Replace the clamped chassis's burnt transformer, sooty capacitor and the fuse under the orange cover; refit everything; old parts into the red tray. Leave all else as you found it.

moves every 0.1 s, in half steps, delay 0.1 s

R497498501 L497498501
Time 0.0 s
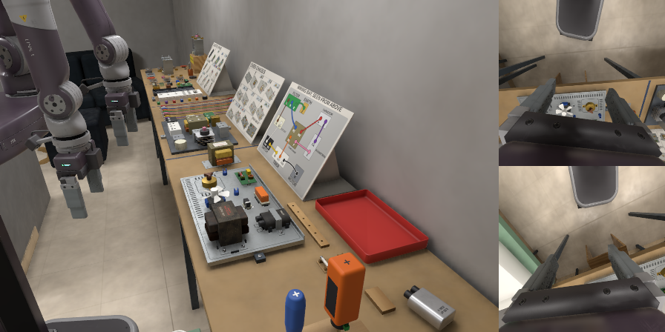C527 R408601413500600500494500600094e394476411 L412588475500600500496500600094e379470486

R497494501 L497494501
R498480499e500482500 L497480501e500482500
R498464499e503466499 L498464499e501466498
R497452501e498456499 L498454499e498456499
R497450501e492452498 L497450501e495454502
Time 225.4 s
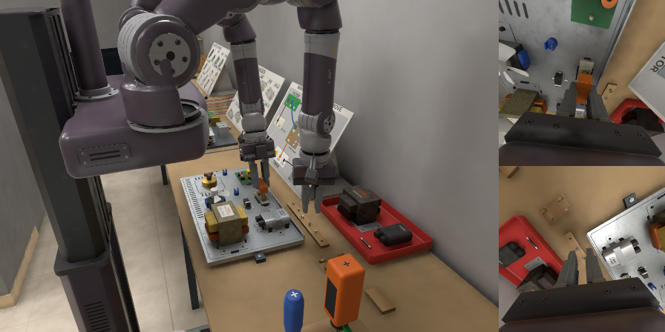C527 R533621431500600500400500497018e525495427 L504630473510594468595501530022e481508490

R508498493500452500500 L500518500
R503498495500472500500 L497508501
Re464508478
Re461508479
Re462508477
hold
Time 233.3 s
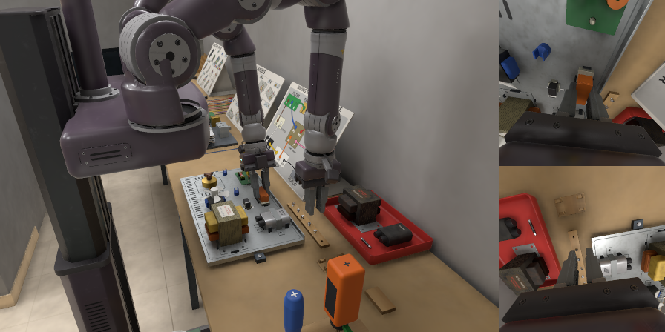C527 R535621430499600500405499468018e528495426 L504637473511594467595500531022e481516490

hold
L496496500
L497478501
L497460501503500504500
L495458502510502511500
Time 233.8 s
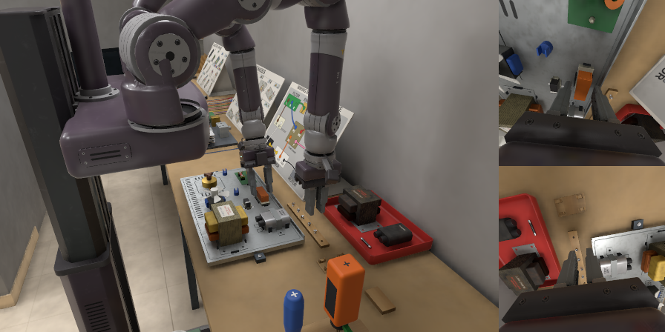C527 R535621430499600500405499468018e528495426 L504633474511594467595500532039e480513490

L492466503515504519500
L491472505520504523500
L493476505523504527500
L493476505523504527500
L493478505522502524500
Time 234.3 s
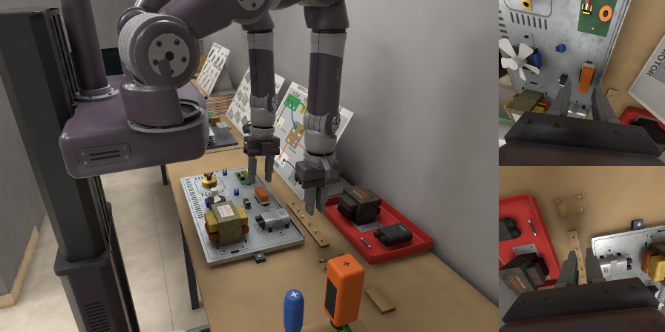C527 R535621430499600500405499468018e528495426 L503625475491598484595513530039e494500485

L492478503520500523500
L488478503522500524500
L490484506518500518500
hold
L497498501
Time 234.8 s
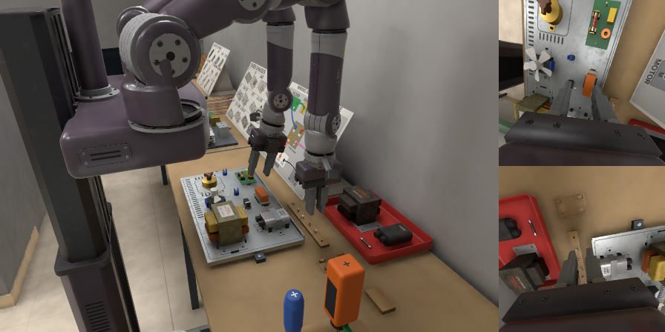C527 R535621430499600500405499468018e528495426 L501620476474597501591525533039e506495477

L497498501
hold
hold
B498499500
B489496499
B474491499
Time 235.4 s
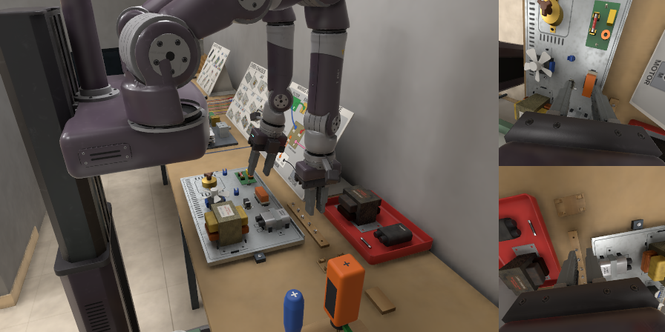C527 R535621430499600500405499468018e527495426 L501620476473596501591525533039e506495477

B462486498
B456483497
B458484498
B467488499
R505504504500500500500 L508504506499500502500 B482494499
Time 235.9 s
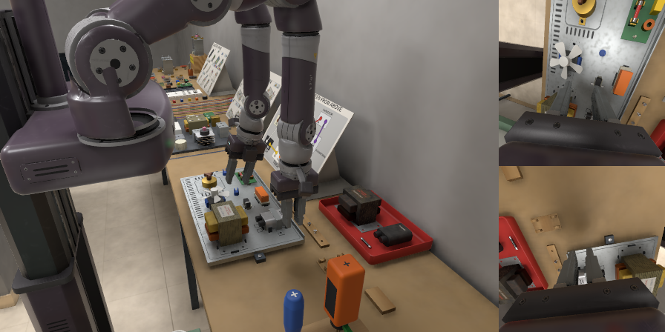C527 R518620416500600500405500468018e511494412 L484619462474597501592524532039e490495463

R511504510
hold
hold
hold
hold
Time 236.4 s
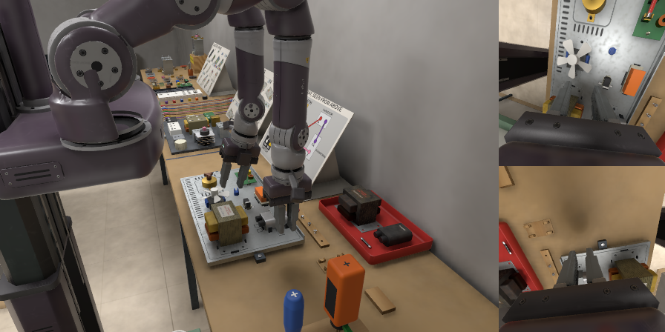C527 R516622414499600500405499469018e508495409 L482620460473596501591526532039e487495460

hold
hold
hold
R499500502 L501500503
hold
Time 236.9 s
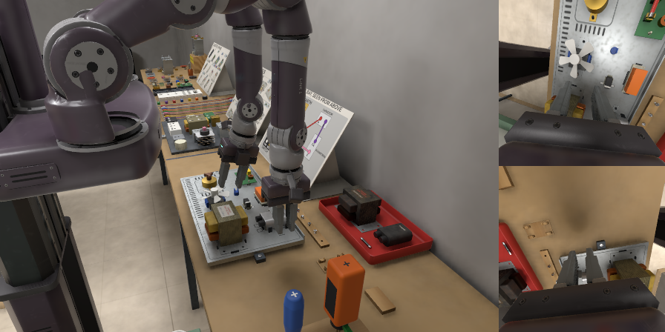C527 R515621413500600500405500469018e508495409 L481620460473596501591525532039e487495460

R505498504 L505498503499500497500
R514504513 L520498510501500494500
R516508521 L531498515500502491500
R528510534 L549500523499502488500
R546514551 L571500532500502482500
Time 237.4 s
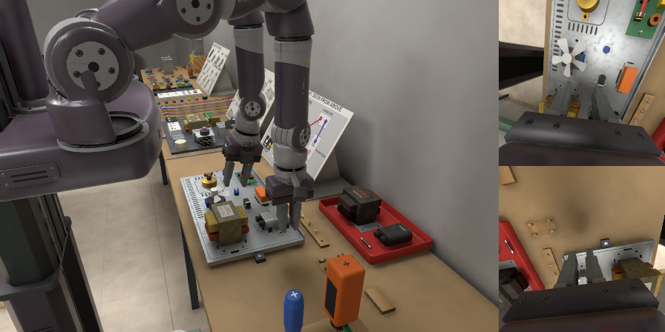C527 R518622416500600500405500469018e508496411 L486620462477597501592522532039e487495462

R556520563 L586500539500500478480
R561522567 L587500540498500477500
R555528560 L575500534499500479500
R545538549501498498500 L556502527502502483500
R531544533 L534502517501500489500
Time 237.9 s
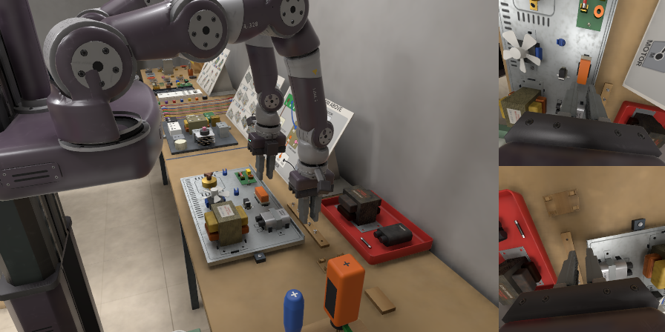C527 R533629432499600500405499469018e509508416 L507620471495600499595505531019e487496470

R516542517 L513498504501500494500
R505532504 L501498498
hold
R499502497
hold
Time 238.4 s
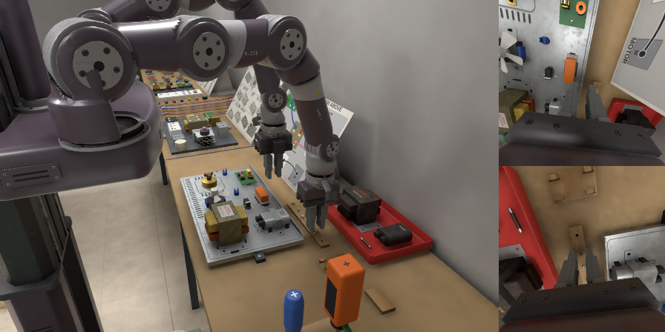C527 R537638437499600500405499468018e509520418 L512620473500600500595500530019e487497472

hold
R501506498
R504514497
R502516496
R499514497
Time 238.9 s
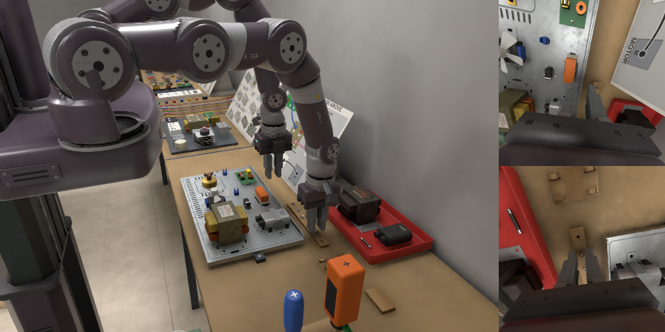C527 R538640437500600500405500468018e509522417 L512620473500600500595500530019e487497471

R498508499
hold
hold
R498498499500500500488
hold
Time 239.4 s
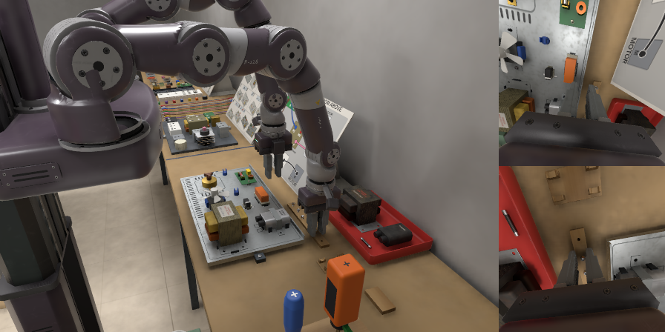C527 R538642437500600500405500468018e509524417 L512620473500600500595500530019e487497471

hold
hold
R498498499500500500497
R498498499500500500504
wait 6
R496496500
hold
hold
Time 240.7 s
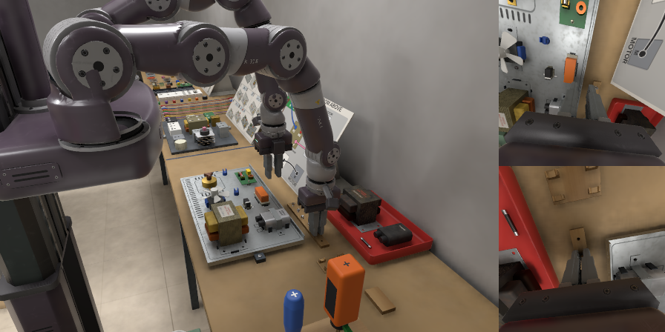C527 R538642437500600500405500468008e509524417 L512620473500600500595500530019e487497471

hold
R498480499 L513508495
R496460498 L530520492
R487442494 L544532488
R473438487 L551540487
R441458474 L543548490
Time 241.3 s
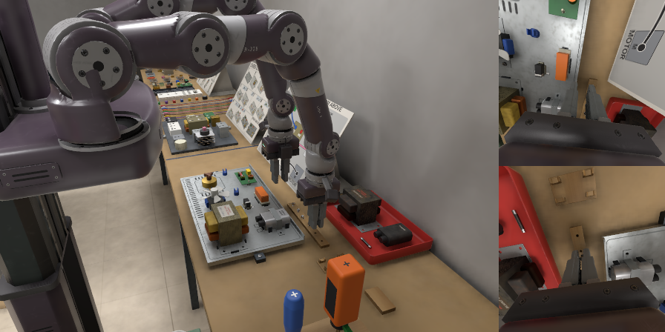C527 R537634436500600500405500468008e509516417 L518625472500600500595500530019e489504470

R414484461 L530550492
R410496461 L516544494
R417498469 L506534496
R433500477 L501518498
R447500481
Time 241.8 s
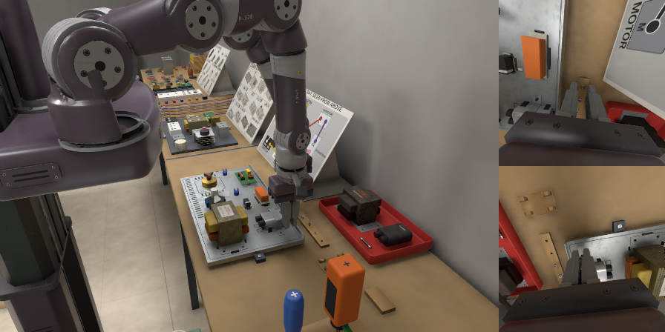C527 R517629428500600500405500468008e506503419 L526638470499600500595501530019e491519468

R439500479
R425498477
R408498474
R400500472
R402500473
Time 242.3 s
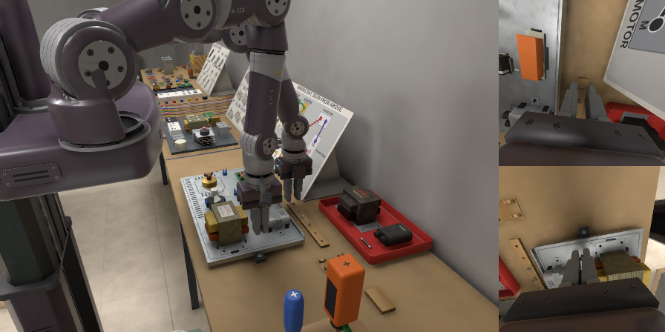C527 R498629422500600500405500468008e501502424 L526638470500600500595500530019e491520468

R410504474
R440522482
R469538490
R490526497
R496508498
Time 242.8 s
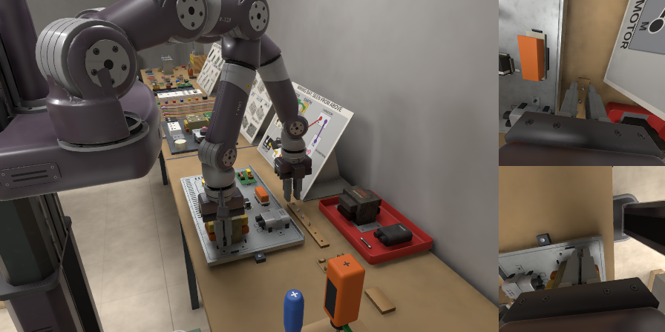C527 R479634416500600500405500468008e493511432 L526638470500600500595500530019e491520469

hold
R498498499
hold
hold
R503504499 L501510498
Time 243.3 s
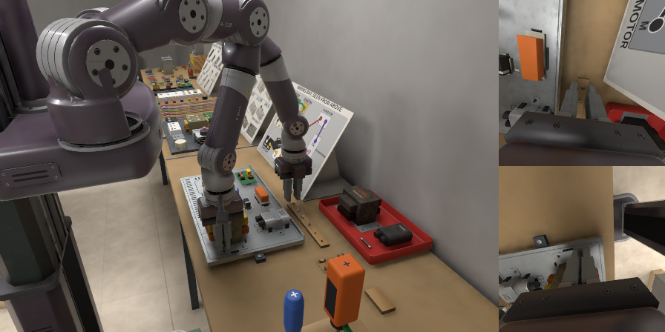C527 R479635416500600500405500468008e493512432 L526638470500600500595500530019e491520468

R503510499 L502520496
R501512498 L500520496
R499512497 L498514499
R498508499 L498506499
hold
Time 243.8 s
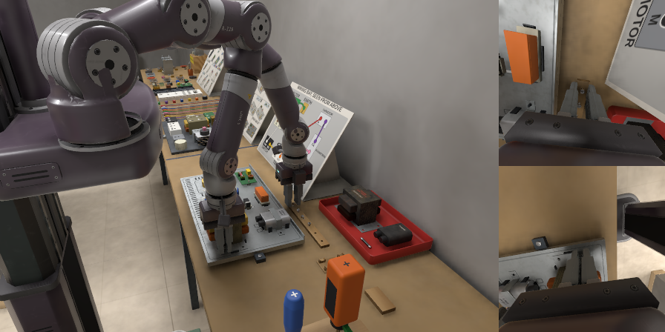C527 R479638416499600500405499468008e494515432 L526643470500600500595500530019e491525468

L498498499
L498498499500500500487
hold
hold
hold
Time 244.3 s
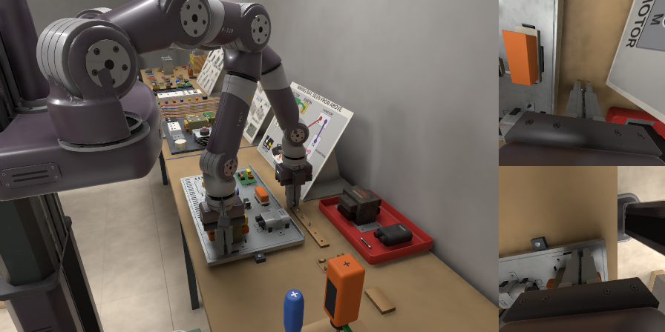C527 R479638416500600500405500468008e494515432 L526643469500600500595500530008e491525468

L500498500500500500497
L498498499500500500504
L498498499
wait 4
R498500499500500500511 L498480499
R498496499 L496460498
R498474499 L486442493
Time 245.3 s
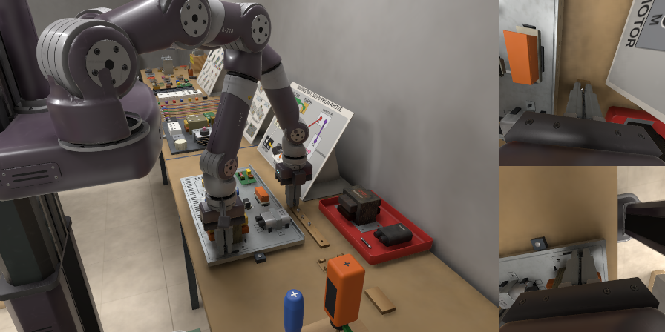C527 R479639416499600500405500468013e494515432 L527641469500600500595500530008e491523468

R504454500 L472436484
R533458509 L444458469
R566470519 L417486456
R589484523 L412496457
R596494526 L419498465
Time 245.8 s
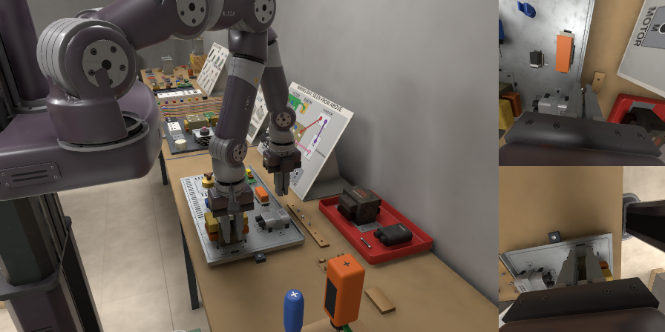C527 R487630418500600500405500468019e497504427 L515630463501600500595499530008e490507464

R595498528 L434500475
R585498526 L446500483
R567498521 L438498481
R550498520 L422498473
R549498523 L410498465
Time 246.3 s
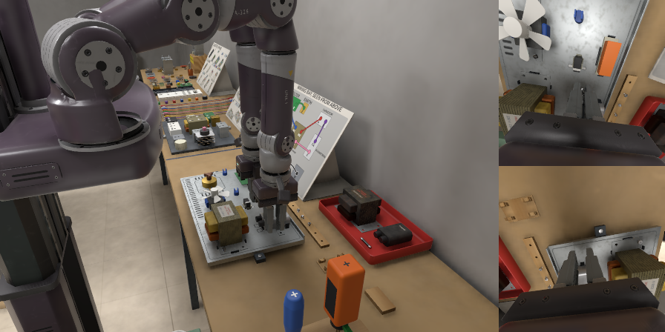C527 R511629425499600500405499468019e504503420 L497630457500600500595500530008e488503458

R555498529 L403498462
R563498544 L406500461
R569500560 L415506465
R563506568 L442524478
R549516564 L471538491
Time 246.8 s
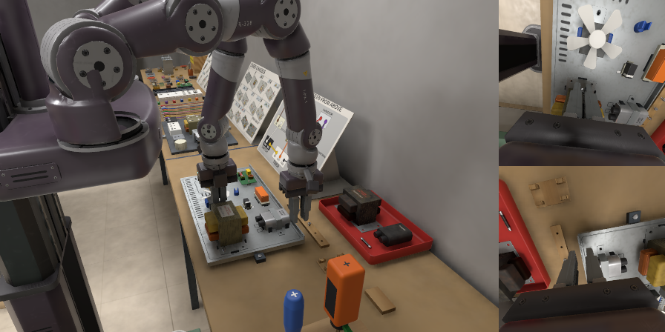C527 R528629436499600500405499468019e506508420 L472630447500600501595500530008e483504444

R527534540 L491528496
R508546515
R499530502
hold
R496500498
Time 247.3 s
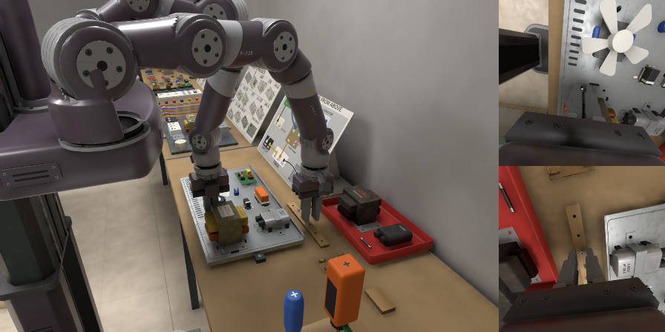C527 R535638445499600500405499468019e505522422 L469636446500600500595500530008e483510441

R496500498501500498500
hold
hold
R500508500 L500504500
R500516500 L500510500
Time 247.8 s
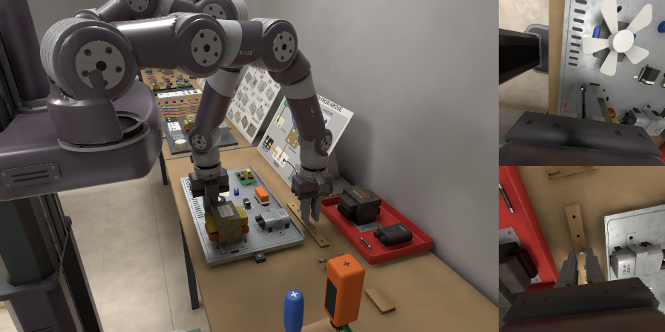C527 R535638445500600500405500468019e505522422 L469636445500600500595500530008e483510441

R498518499 L500512500
R500514500 L500512500
R498508499 L498508499
hold
hold
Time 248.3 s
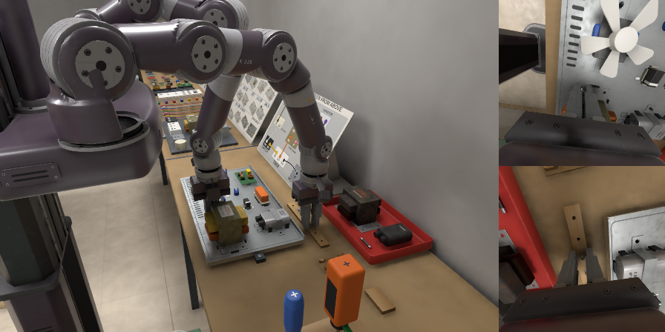C527 R535642445500600500405500468019e505526422 L470638445500600500595500530008e483513442

R500498500500500500487 L496504500
hold
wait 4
L496500500
L496494500
L497490501
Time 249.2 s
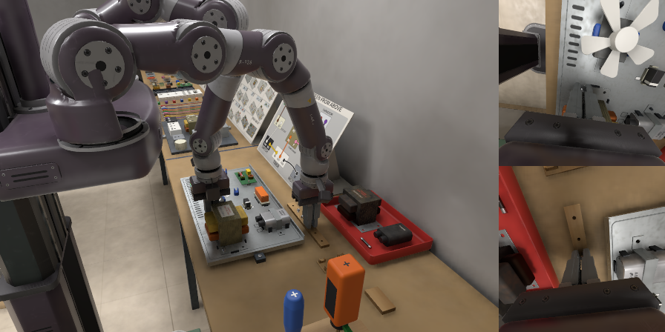C527 R535642445500600500405500468008e505526422 L469638445500600500595500530008e483513442

L498488499
L498492499
hold
hold
L498500499
L498502499
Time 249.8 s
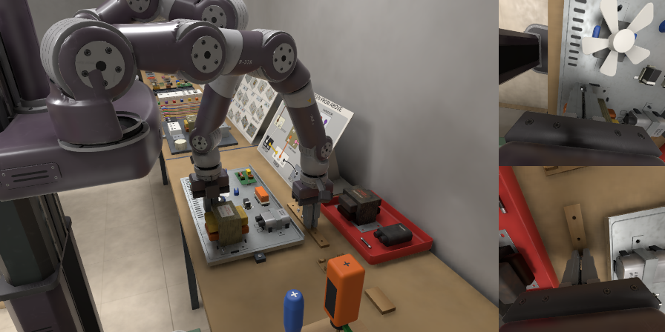C527 R535642445500600500405500468008e505526422 L469636446500600500595500530008e483511442

L498508499
L498512499
hold
hold
L498500499
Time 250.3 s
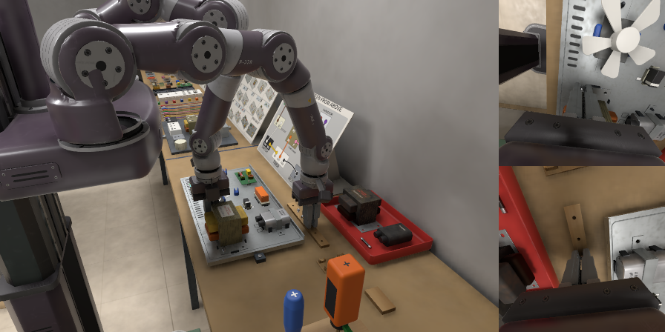C527 R535642445500600500405500468008e505526422 L469638445500600500595500530008e483513441

hold
R498494499 L500500500500500500511
R498478499
R496460498 L498494499
R486444487 L498474499
R475438473 L504456502
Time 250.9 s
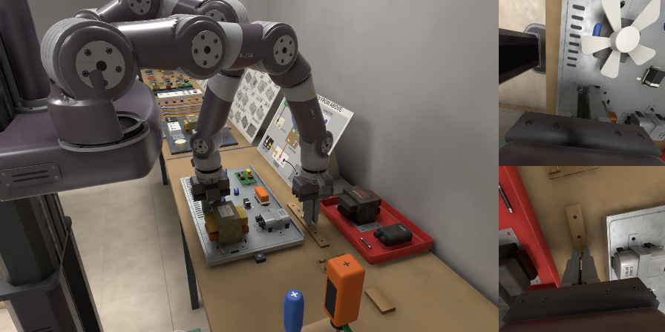C527 R535638445500600500405500468008e506521422 L469638445500600500595500530019e483513441

R456458448 L531460513
R435486428 L560472527
R426498433 L581484535
R424500446 L588494538
R435498464 L589498536
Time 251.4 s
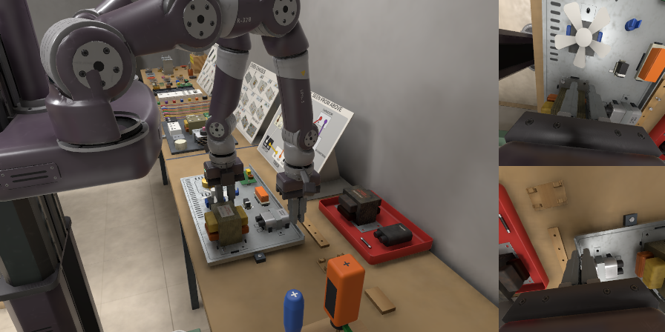C527 R522629431500600501405501468008e506505419 L481630450500600500595501530019e485503450

R444498478 L585498532
R437500479 L568498524
R423500476 L552498516
R409500476 L549500513
R410504479 L556500514
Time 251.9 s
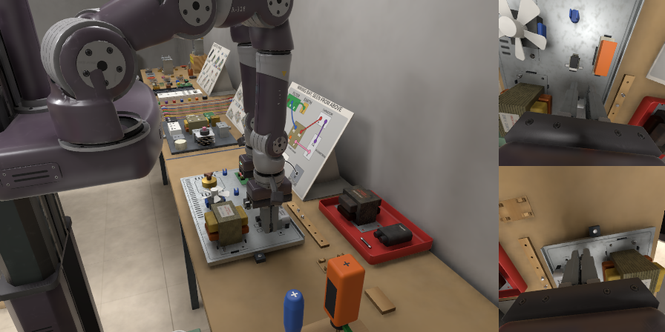C527 R504629423500600500405500468008e502502421 L502630458499600500595501530019e488504460

R438522486 L571500514
R470538492 L587500513
R490528497 L588508507
R496510498 L579518502501498498500
L545532499
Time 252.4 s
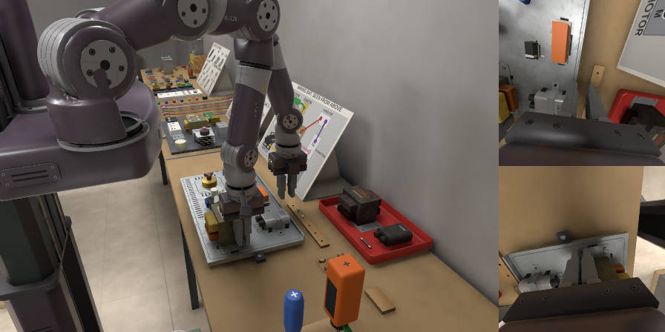C527 R491635420500600500405500468008e498509427 L523631461499600500595501530019e490512463

L512542499
L498530499
hold
hold
hold
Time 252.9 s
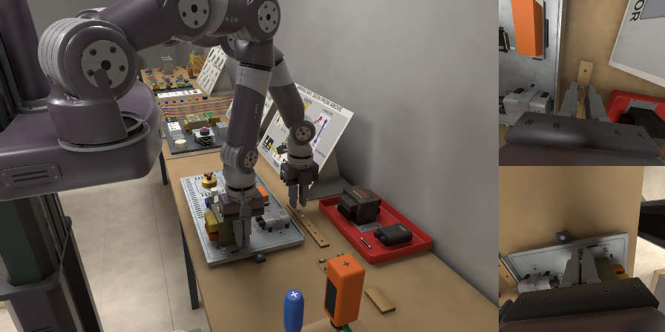C527 R490635420500600500405500468008e498509427 L529639462499600500595501531019e491522463

R501504498 L501508498
R503508499 L501516498
R500512500 L498518499
R498512499 L498514499
R498506499
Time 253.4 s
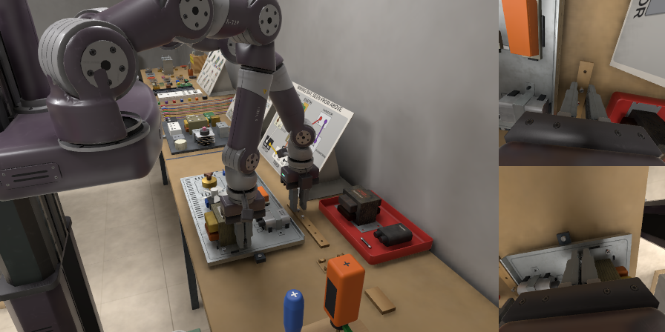C527 R491637420500600500405500468008e498511426 L529642461500600500595500531019e491526463

hold
R498500499
L498498499500500500487
hold
R500498500501500498497
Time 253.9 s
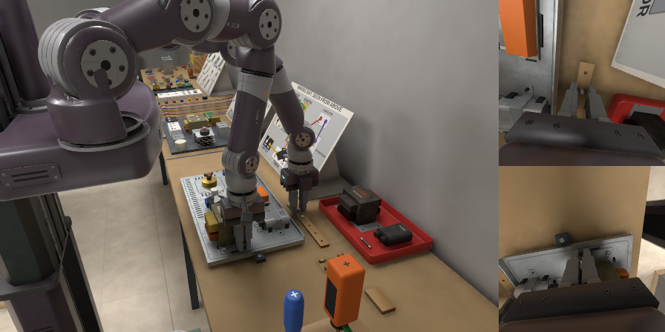C527 R491639420499600500405499468008e498512426 L529643461500600500595500531017e491527463

hold
hold
L498498499500500500497
L498498499500500500504
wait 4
R498498499500500500511 L498480499
R498494499 L496460500
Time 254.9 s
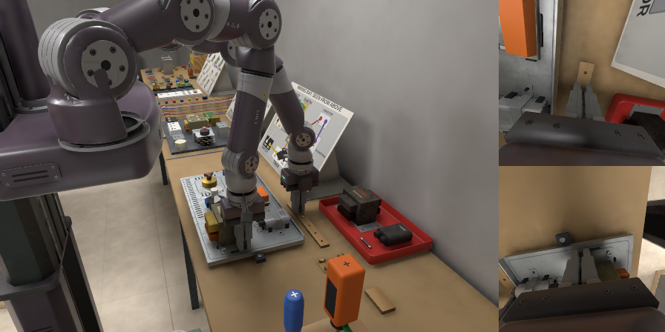C527 R491639420500600500405500468008e498512427 L529643461499600500595501531008e491527463

R498472499 L485442499
R506452501 L468436498
R539458508 L436458496
R574472518 L407486495
R589486523 L403498489
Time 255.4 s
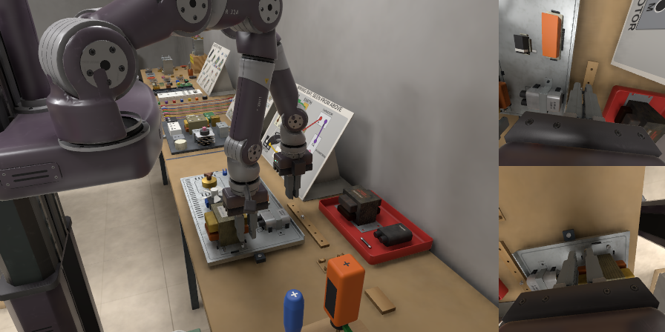C527 R495631421500600501405500468019e499504424 L522630461500600500595500531008e490510462

R584494523 L414498485
R566498521 L432498485
R550498520 L445498485
R551498531 L437498479
R560498547 L423500472
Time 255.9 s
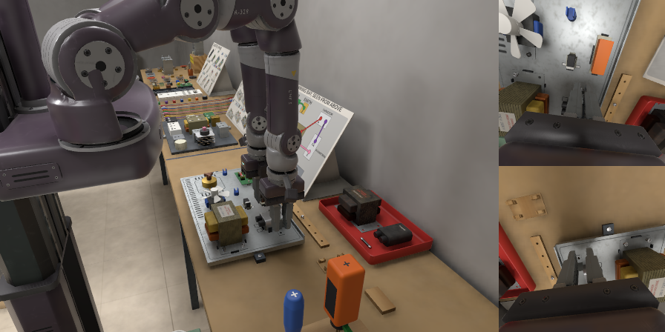C527 R515629427500600500405500468019e505504419 L501630458500600500595500531008e487503459

R557500565 L418500467
R550500584 L420504464500500500500
R541506591 L444522473
R532514582 L472538489e507542486
R519534549 L490528497e515530496
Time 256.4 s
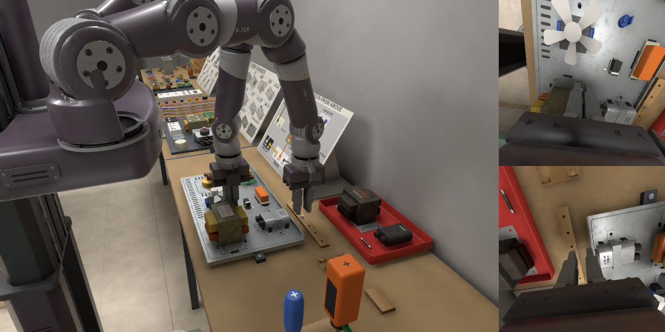C527 R530630446499600500405499468019e503512424 L482632449500600501595500531008e484505449

R507546519
R501530503
R496510498
hold
hold
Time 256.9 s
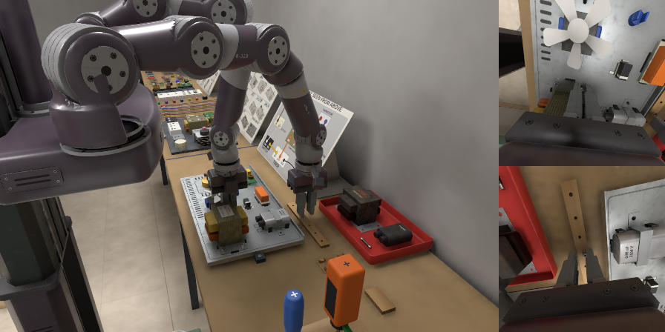C527 R533638453500600500405500468019e502524426 L481636449500600500595500531008e486509448

R497508496 L498506499
R497516496 L498512499
R496516498 L498514499
R498512499 L501512498
R498508499 L498506499
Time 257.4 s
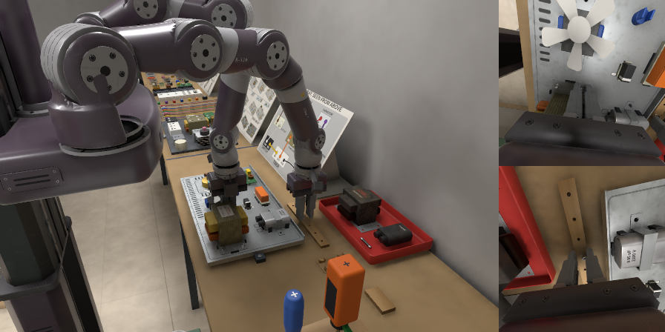C527 R532641453500600500405500468019e502526426 L481638449500600500595500531008e486511448

hold
R498498499
R496498498500500500487
hold
hold
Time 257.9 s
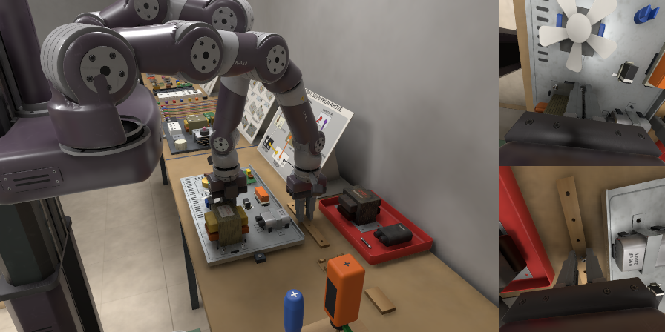C527 R532642452500600500405500468019e502528426 L481639449500600500595500531008e487512448

R500498500
hold
hold
hold
hold
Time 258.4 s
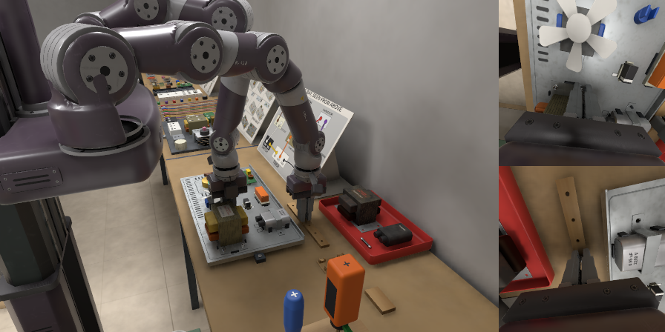C527 R532642452500600500405500468008e502528426 L481639449500600500595500531008e487512448

hold
hold
hold
hold
R498480499 L498498499500500500511
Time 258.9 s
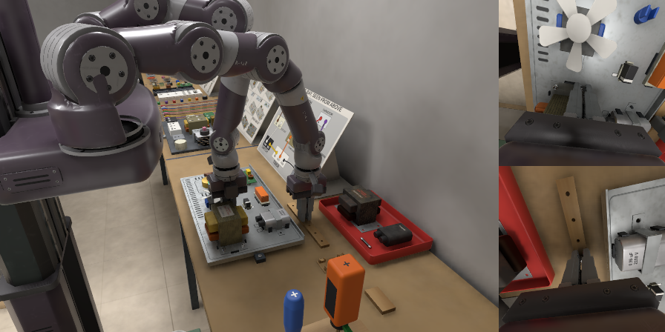C527 R532642453500600500405500468008e502528426 L481639449500600500595500531008e487512448

R498498499
hold
hold
hold
hold
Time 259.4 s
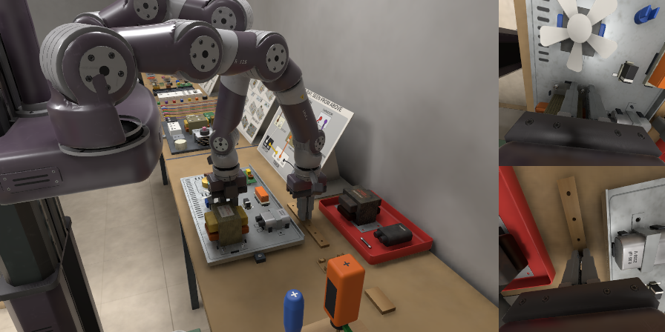C527 R532641453500600501405500468008e502527426 L480639449500600500595500531019e487512448

L500496500
R496502498 L499480502
R496498498 L497462501
R497500496 L496446503
R499500497 L496436505
R499502497 L496440505
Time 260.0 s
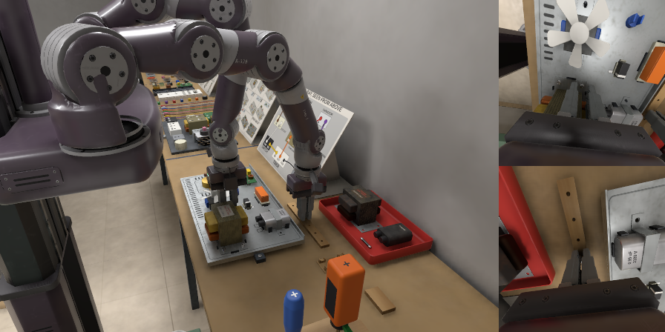C527 R532641453500600500405500468008e502527426 L480632449500600500595500531019e485504449

R499504497 L498454504
R498506499 L499474502
R498508499
hold
hold
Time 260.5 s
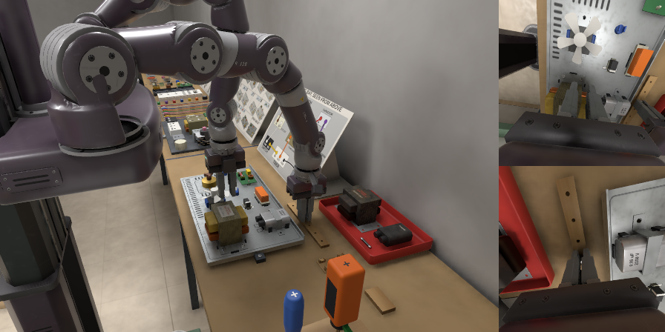C527 R532642452500600500405500468008e502528426 L480622450500600500595500531019e483494450

hold
R498498499500500500508
hold
hold
hold
